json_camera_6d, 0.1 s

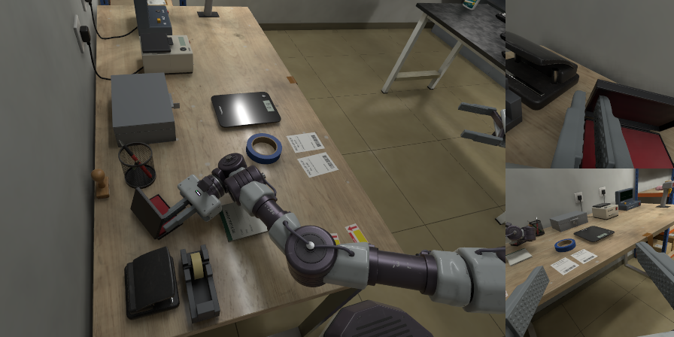R 599 -136 863, -95 -25 18, 31 -76 57, 104. L -212 136 708, -73 57 -37, -68 -62 40, 12. Camera 701, 13 -64 -76
{"right": {"position": [0.599, -0.136, 0.863], "rotation": [0.006, -0.593, -0.805, 0.312, -0.764, 0.565], "gripper": 0.104}, "left": {"position": [-0.212, 0.136, 0.708], "rotation": [0.000, -0.543, -0.840, -0.681, -0.615, 0.398], "gripper": 0.012}}

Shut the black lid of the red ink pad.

{"right": {"position": [0.599, -0.136, 0.863], "rotation": [0.007, -0.593, -0.805, 0.312, -0.764, 0.565], "gripper": 0.104}, "left": {"position": [-0.205, 0.128, 0.710], "rotation": [-0.033, -0.518, -0.855, -0.681, -0.614, 0.399], "gripper": 0.012}}
